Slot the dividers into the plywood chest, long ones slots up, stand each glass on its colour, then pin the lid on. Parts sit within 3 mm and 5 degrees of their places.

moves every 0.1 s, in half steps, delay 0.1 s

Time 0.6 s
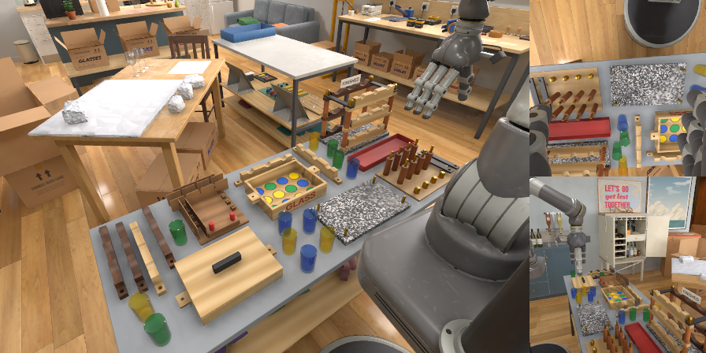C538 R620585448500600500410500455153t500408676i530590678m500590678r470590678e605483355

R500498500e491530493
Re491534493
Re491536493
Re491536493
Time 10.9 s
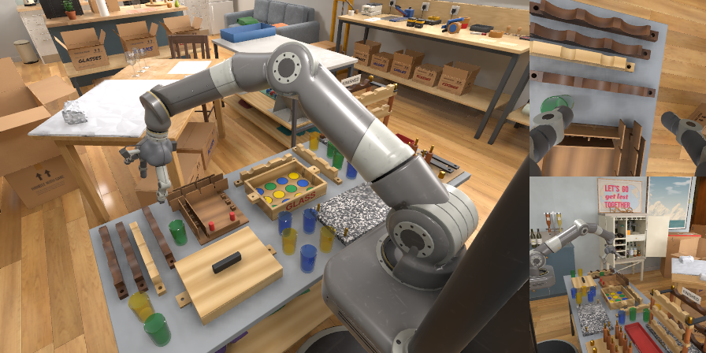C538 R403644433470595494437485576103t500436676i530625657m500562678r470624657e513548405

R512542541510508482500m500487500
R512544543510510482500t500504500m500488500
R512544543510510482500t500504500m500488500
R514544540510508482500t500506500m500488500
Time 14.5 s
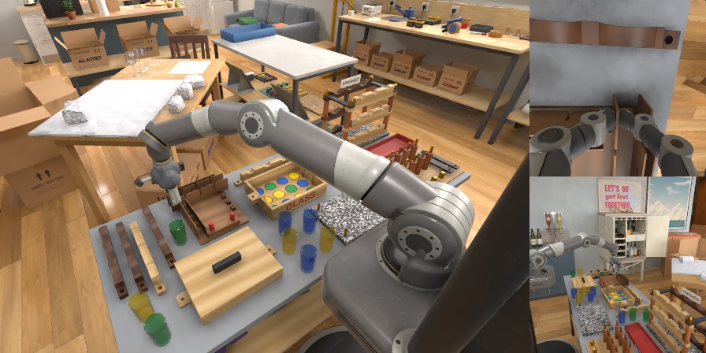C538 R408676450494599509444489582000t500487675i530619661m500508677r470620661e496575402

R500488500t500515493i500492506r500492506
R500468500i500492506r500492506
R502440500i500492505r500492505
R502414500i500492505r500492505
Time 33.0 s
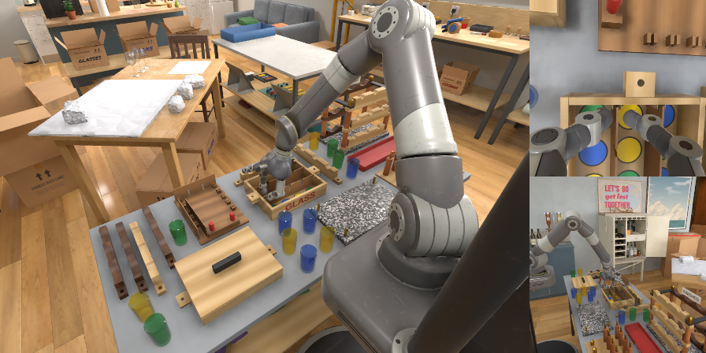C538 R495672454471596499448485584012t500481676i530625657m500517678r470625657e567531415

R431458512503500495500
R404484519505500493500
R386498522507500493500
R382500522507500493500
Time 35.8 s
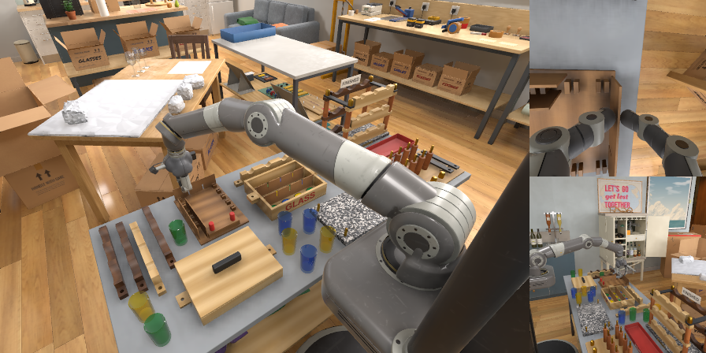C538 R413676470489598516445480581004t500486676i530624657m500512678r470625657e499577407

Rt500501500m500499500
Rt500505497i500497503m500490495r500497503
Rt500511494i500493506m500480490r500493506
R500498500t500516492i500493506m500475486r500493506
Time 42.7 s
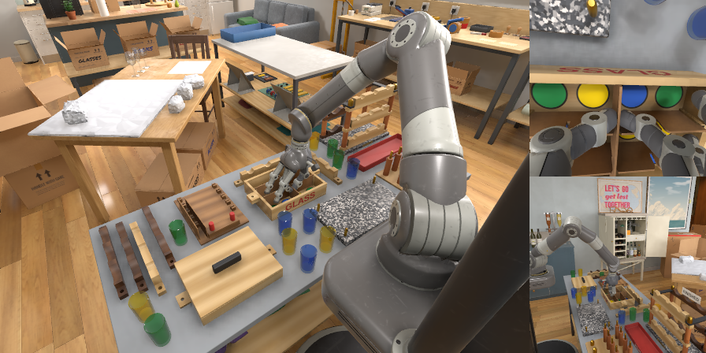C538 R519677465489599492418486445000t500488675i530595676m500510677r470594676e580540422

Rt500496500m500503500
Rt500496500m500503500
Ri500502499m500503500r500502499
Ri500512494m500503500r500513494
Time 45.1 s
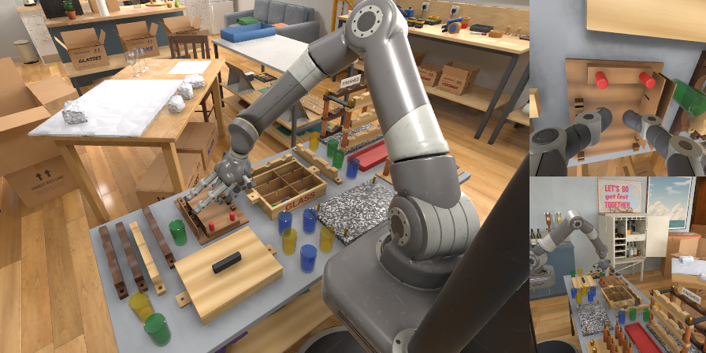C538 R457662433467594499424473441012t500481676i530625657m500516678r470623659e553531414

R415510457503498510500
R446522471503498508500
R474524487r500502498
R492514497
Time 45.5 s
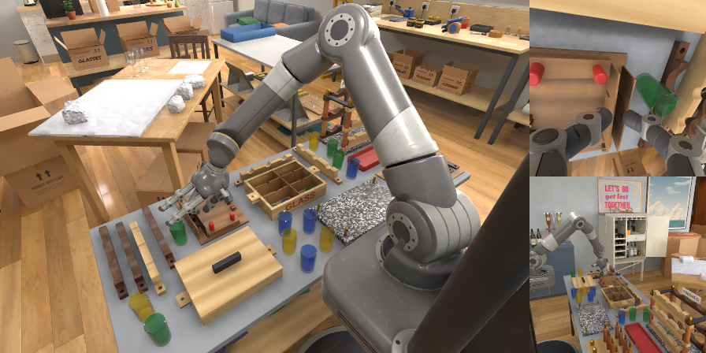C538 R441665425461592501427469439012t500481676i530625657m500516678r470623659e540534411

hold
R502500500
Rr500503497
R500508500
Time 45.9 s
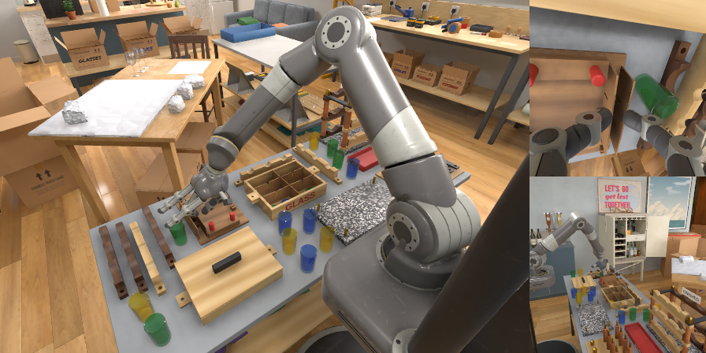C538 R440666425460592501427469439012t500481676i530625657m500516678r470622659e538534411

R500526502
R500540502498500500500
R500542502
R500532502t500506500m500496501r500502498
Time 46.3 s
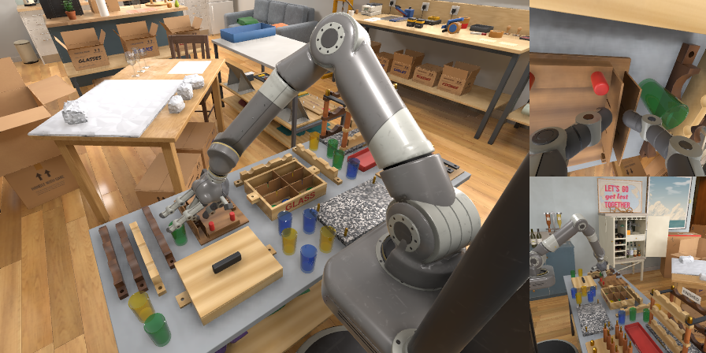C538 R440673425460592500427469439012t500481676i530625657m500516678r470622659e536537412

R500516500
Rm500496500
Rt500506500m500494500r500503497
Rt500505500m500494500
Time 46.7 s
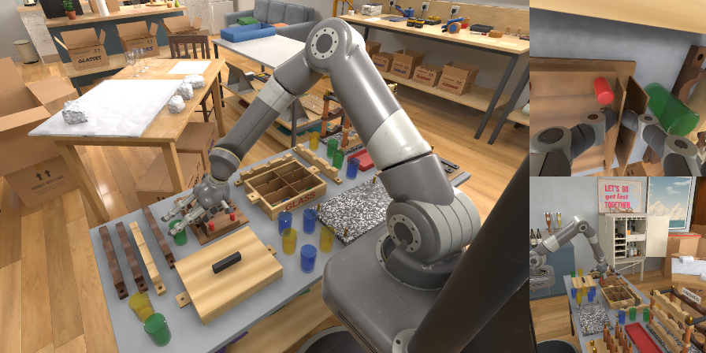C538 R440676425460592500427469439003t500486676i530625657m500512678r470621660e534540413

Rt500501499m500499499
Rt500506497i500497503m500490495r500502498
Rt500512494i500493506m500481490r500499501
Rt500517492i500493506m500475487r500495504
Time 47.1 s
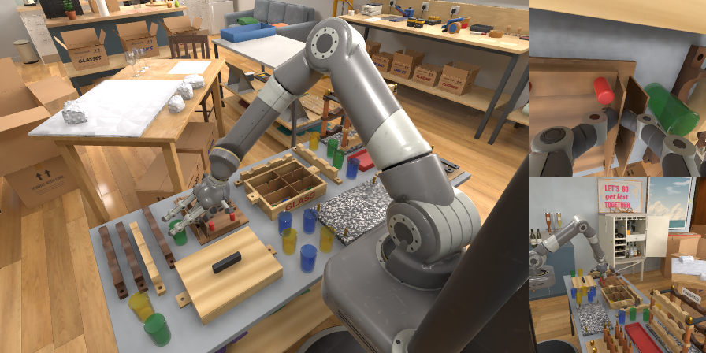C538 R440676425460592500427469439000t500488676i530624658m500510678r470620661e534540413

R500492500i500492506r500493506
R500472500i500492506m500475487r500492506
R500448500i500492506r500493505
R500424500i500492505r500495503
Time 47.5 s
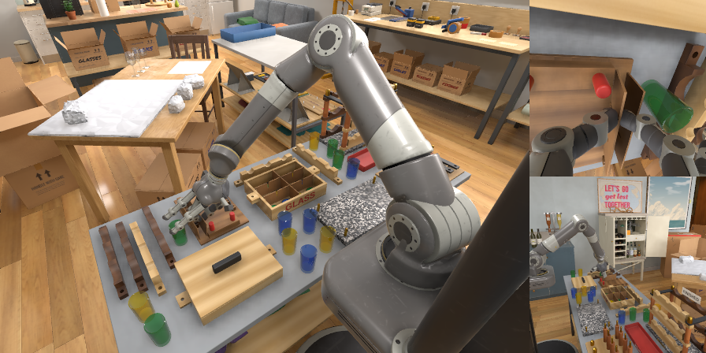C538 R440672425460592501427469439000t500489675i530614665m500510678r470611668e535538413

R510416503i500492505
R530426512502502498500i500492505r500501499
R556450525503502495500i500492505
R582476537505502495500i500492504
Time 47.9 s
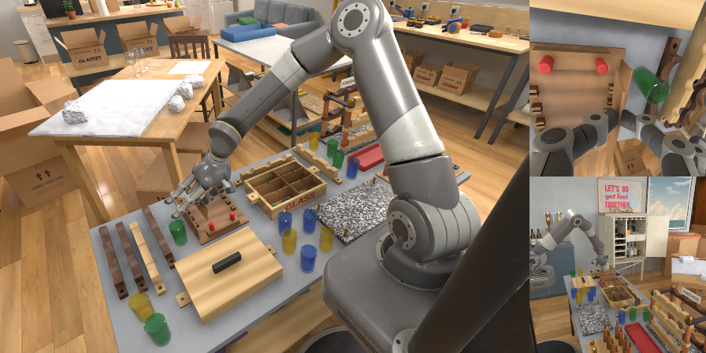C538 R445655427461592502426470439000t500489675i530605671m500509677r470603673e544529409

R603494546507504493500
R610498549507504493500
R610498549507504493500i500496502
R608498550509506493500
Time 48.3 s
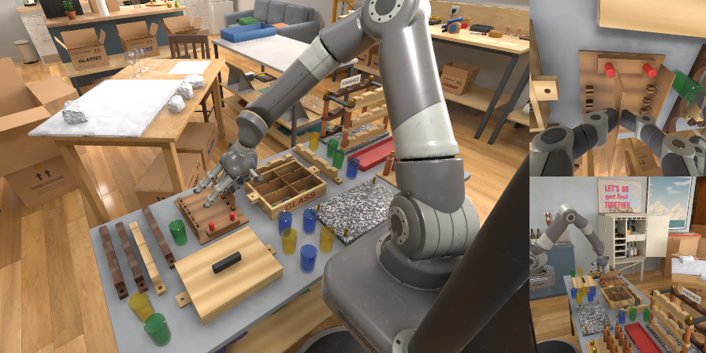C538 R468653437465593508423477440000t500489675i530598675m500509677r470603673e558522405

R610500549509506491500
R610500547507504491500
R606502548507504493500e551490487
R599506545507504493500e541494490
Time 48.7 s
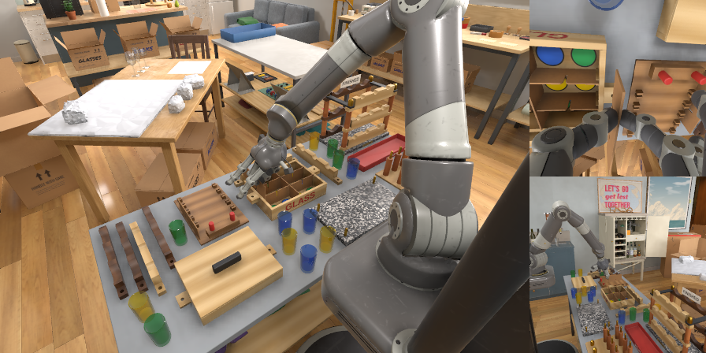C538 R492653449471594515420485442000t500489675i530595676m500509677r470603673e570518400

R577516534507504493500e524498497
R543530520e501506508
R518534510
R505518503
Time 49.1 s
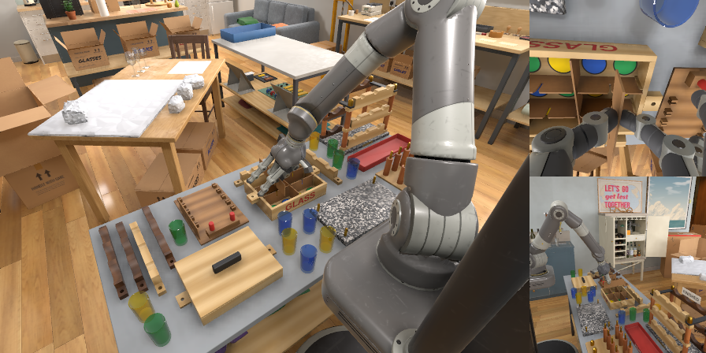C538 R506658455474595519419489443000t500489675i530595677m500509677r470603673e576518400

hold
hold
hold
R489482493
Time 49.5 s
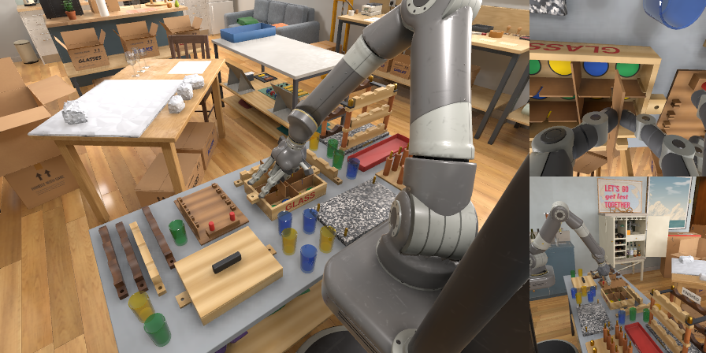C538 R507659455474595520419490443000t500489675i530595677m500509677r470603673e575519401

R476466485496498501500
R451478470492496499500
R434504463490494499500
R446528471492494501500
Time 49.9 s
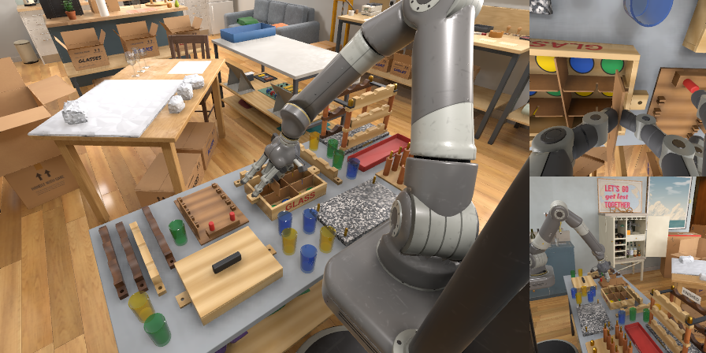C538 R499655450474595515420488442000t500489675i530595677m500509677r470603673e575518400

R473538483
R493526495
hold
R500500500500500500500
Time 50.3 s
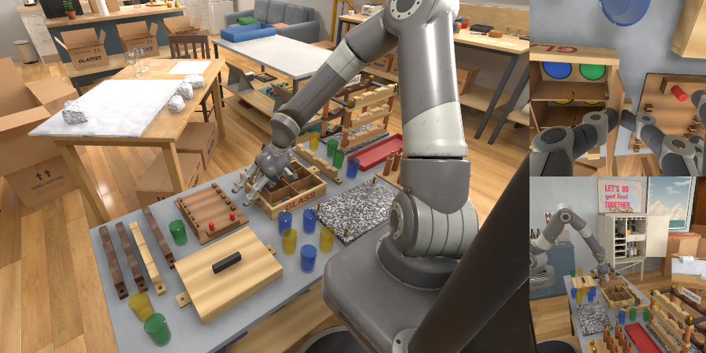C538 R493661447474596512421486440000t500489675i530595677m500509677r470603673e569521405

hold
hold
R500504502
R500510502498500500500
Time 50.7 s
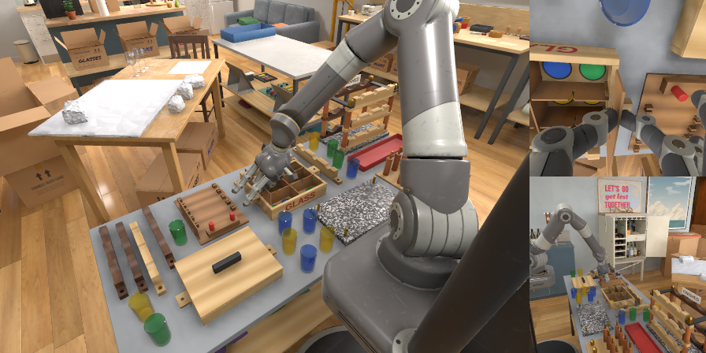C538 R493661447474596512421486440000t500489675i530595677m500509677r470603673e569521405

R500514500
R502514500
hold
Rt500512494m500481491r500504498
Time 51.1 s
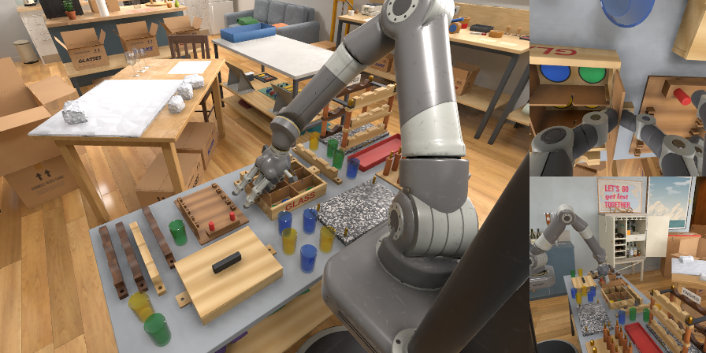C538 R493664447473596511421485440000t500489675i530595677m500509677r470603673e568523407

Rt500504498m500493497r500501499
Rt500499500m500501500r500501500
Rt500498500m500502500r500499501
Rt500497500m500503500r500496503
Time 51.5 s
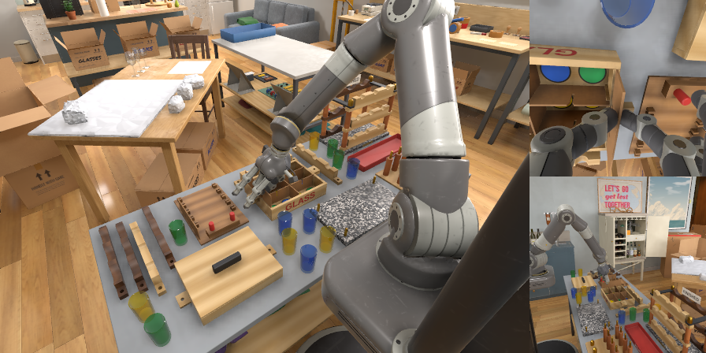C538 R494663447474596511421485440000t500488676i530595677m500511678r470604673e568523407

Rt500496500m500503500
Rt500494500i500515492m500505500r500510493
Ri500519489m500503500r500511493
Ri500519489r500518487
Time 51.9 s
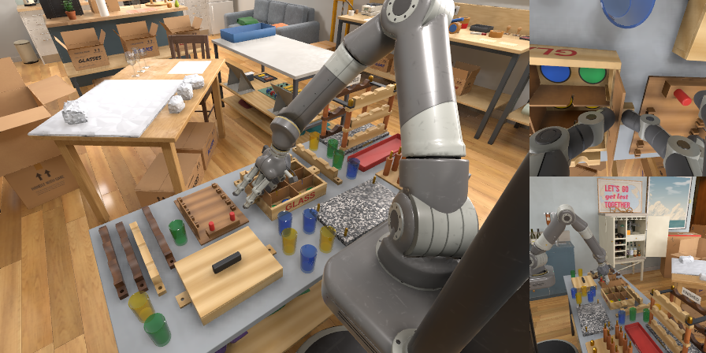C538 R494664447474596511421485440009t500484676i530602673m500515678r470603673e568523407

Ri500516489r500512492
Ri500512491
R498500500502502498500r500511491
R498500498501504496500i500504496
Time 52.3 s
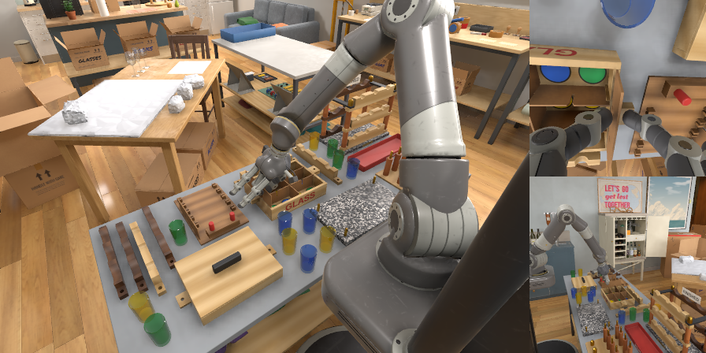C538 R494664447474596512421486441012t500481676i530621660m500516678r470616664e568523407

R496500499503506495500i500503497r500507494
R498500498503506495500i500503497
Ri500505496
R500500500
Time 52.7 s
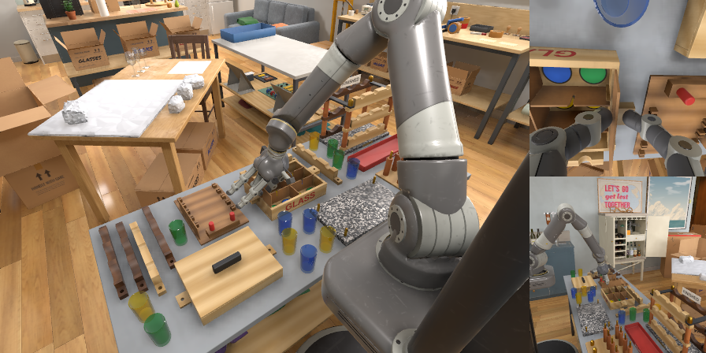C538 R493664447477596514418489444012t500481676i530621660m500516678r470624658e563521405

Ri500503497
Rt500504500m500495500
hold
Rt500504500
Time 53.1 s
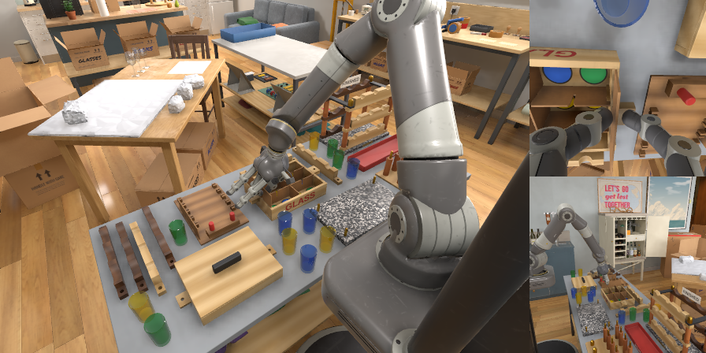C538 R493664447477596514418489444009t500483676i530625657m500514678r470624658e563521404

Rt500504500m500495500
Rt500504500m500495500
Rt500504500
Rt500503499i500499501m500495498
Rt500508496i500494505m500486493r500498502
